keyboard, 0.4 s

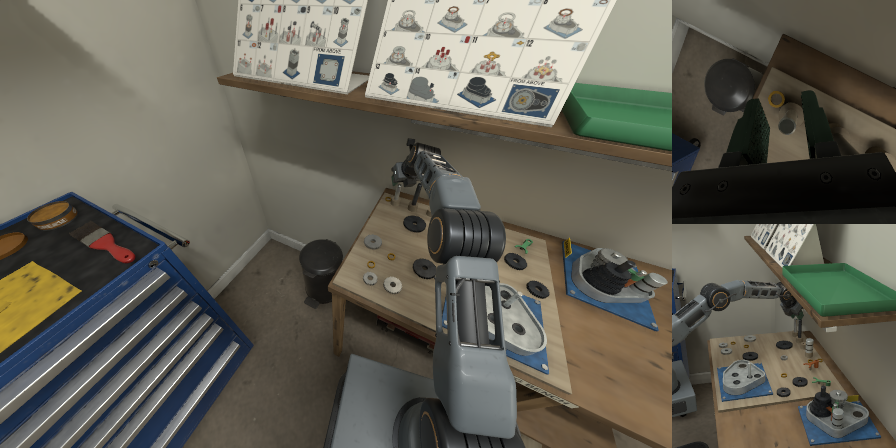R 238 487 698, -8 81 58, 99 0 14, 33. Base. Camera 1408, 0 72 69, 100 0 0

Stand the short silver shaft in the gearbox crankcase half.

> f8 x33
